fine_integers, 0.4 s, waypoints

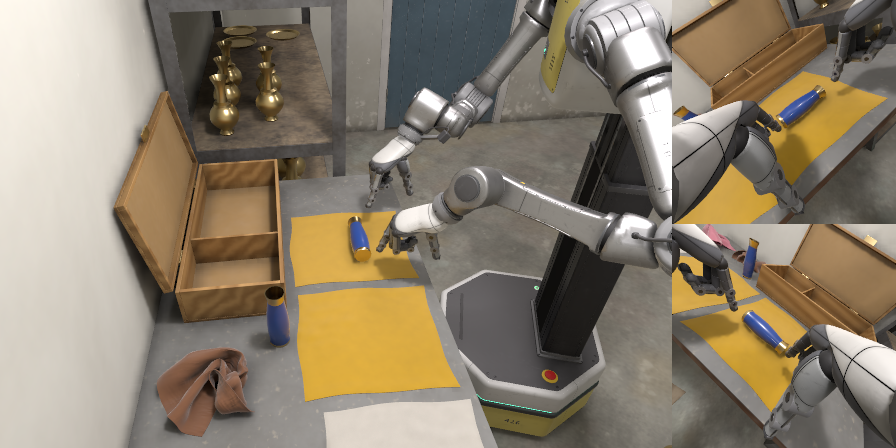R 455 214 63, -8 11 -99, 82 57 0, 71, tips 9 -10 133, 17 108 136, 7 47 83, -11 43 73. L 389 393 55, 1 -14 -99, -100 -9 0, 74, tips 9 10 133, 17 -112 134, 6 -47 80, -11 -44 72. Base. Camera 365 1200 742, 18 -77 -61, -98 -22 0
45455,21390,6312,-13944,-26746,-972,7121,874,-1012,13301,1693,10776,13565,671,4684,8310,-1114,4341,7256,38907,39273,5452,22500,-20517,1521,7357,874,1022,13290,1664,-11223,13429,629,-4688,8000,-1071,-4369,7155,0,0,0

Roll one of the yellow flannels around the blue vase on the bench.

45469,21443,6037,-13942,-26745,-975,5582,1113,360,13412,1648,9899,13586,678,4670,8087,-1084,4366,7214,38910,39316,5295,22498,-20515,1517,5641,1119,-396,13403,1656,-10098,13534,627,-4687,7988,-1054,-4294,7206,0,0,0
